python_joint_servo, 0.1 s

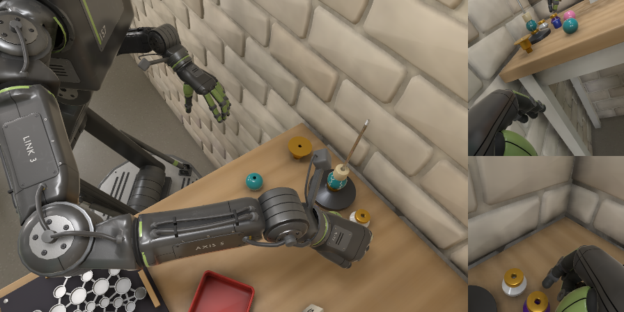R joints 59 59 -60 81 67 -44 53, 621 -351 958, 18 46 -87, 93 -38 0, 24, tips 16 21 124, 16 74 125, 6 44 72, -10 40 64, -21 40 58. L joints -25 3 -30 137 -1 -60 1, 289 -8 862, 16 -28 -95, -87 41 -27, 96, tips 15 12 123, 21 -106 124, 4 -106 125, -13 -107 122, -28 -104 102. Torso joints 456. Base. Camera 434 -613 1553, -6 56 -83, 99 11 1
right.servo_j([1.025, 1.027, -1.053, 1.408, 1.175, -0.772, 0.925])
right.gripper.move(0.024)
right.move_thumb(0.016, 0.021, 0.124)
right.move_index(0.016, 0.074, 0.125)
right.move_middle(0.006, 0.044, 0.072)
right.move_ring(-0.010, 0.040, 0.064)
right.move_little(-0.021, 0.040, 0.058)
left.servo_j([-0.433, 0.047, -0.532, 2.382, -0.011, -1.054, 0.019])
left.gripper.move(0.096)
left.move_thumb(0.015, 0.012, 0.123)
left.move_index(0.021, -0.106, 0.124)
left.move_middle(0.004, -0.106, 0.125)
left.move_ring(-0.013, -0.107, 0.122)
left.move_little(-0.028, -0.104, 0.102)
torso.move(0.456)
base.move(0.000, 0.000, 0.000)

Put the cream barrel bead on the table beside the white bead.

right.servo_j([1.085, 1.023, -1.056, 1.519, 1.109, -0.873, 1.053])
right.gripper.move(0.022)
right.move_thumb(0.015, 0.020, 0.124)
right.move_index(0.015, 0.074, 0.126)
right.move_middle(0.006, 0.044, 0.074)
right.move_ring(-0.010, 0.040, 0.066)
right.move_little(-0.021, 0.039, 0.059)
left.servo_j([-0.433, 0.048, -0.531, 2.383, -0.009, -1.055, 0.020])
